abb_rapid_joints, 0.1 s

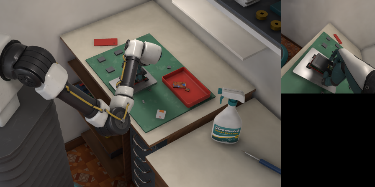R joints 10 37 104 65 -83 -42, 444 -319 945, 0 0 -100, 59 81 0, 27, tips 17 18 108, 16 76 108, 6 45 63, -10 43 56, -22 42 51. Torso joints 442. Base. Camera -716 -800 2172, 64 25 -73, 35 -94 -1
MoveAbsJ [9.8,37.3,104.1,64.7,-83.3,-41.6], vmax, fine, tool0;
g_MoveTo 26.8;
Set_thumb [16.7,18.4,107.6];
Set_index [16.2,75.6,107.6];
Set_middle [6.4,45.0,63.3];
Set_ring [-10.1,43.2,56.1];
Set_little [-22.1,41.8,51.0];
Set_torso [442.1];
Set_base [0.0,0.0,0.0];

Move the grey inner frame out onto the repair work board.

MoveAbsJ [9.9,37.4,104.3,64.9,-83.4,-41.3], vmax, fine, tool0;
g_MoveTo 11.9;
Set_thumb [17.5,35.5,102.3];
Set_index [18.7,59.6,101.5];
Set_middle [6.4,45.0,63.2];
Set_ring [-10.2,43.4,56.0];
Set_little [-21.8,41.8,50.9];
Set_base [-0.1,-0.1,0.0];
